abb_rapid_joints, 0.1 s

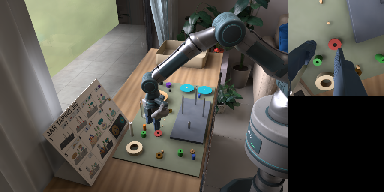R joints 4 45 86 3 53 -39, 641 -32 68, -6 5 -100, -54 84 8, 47. Torso joints 228. Base. Camera 677 841 856, 1 -82 -57, -100 4 -8
MoveAbsJ [4.1,45.0,85.9,3.3,52.7,-39.3], vmax, fine, tool0;
g_MoveTo 47.4;
Set_torso [228.2];
Set_base [0.0,0.0,0.0];

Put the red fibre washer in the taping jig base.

MoveAbsJ [3.6,44.8,86.3,2.7,51.6,-22.4], vmax, fine, tool0;
Set_base [0.1,0.1,0.0];
